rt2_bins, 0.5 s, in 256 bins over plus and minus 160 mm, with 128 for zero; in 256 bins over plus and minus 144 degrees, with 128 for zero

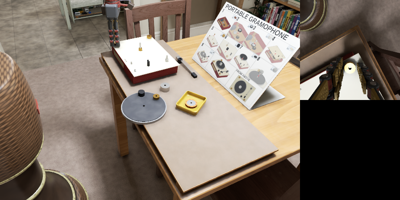R 594 273 112, 0 0 -100, 46 89 0, 31. Base. Camera 294 -766 658, 32 69 -65, 91 -42 0

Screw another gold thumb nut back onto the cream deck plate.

0 128 128 128 128 128 157 218 128 128 128
